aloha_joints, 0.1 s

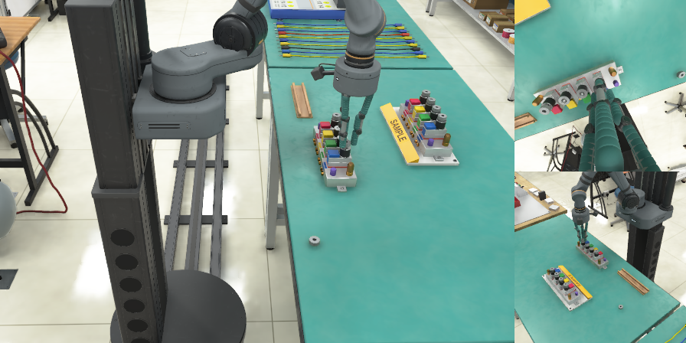R joints -32 55 21 129 -10 35 -53, 451 -34 105, -1 -1 -100, 36 -93 0, 21. Torso joints 801. Base. Camera 165 -1079 759, 5 81 -58, 100 -5 3
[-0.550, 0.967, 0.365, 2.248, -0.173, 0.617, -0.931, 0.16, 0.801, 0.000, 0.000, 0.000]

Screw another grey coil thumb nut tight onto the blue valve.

[-0.602, 1.030, 0.381, 2.224, -0.179, 0.619, -0.502, 0.13, 0.800, 0.000, 0.000, 0.000]
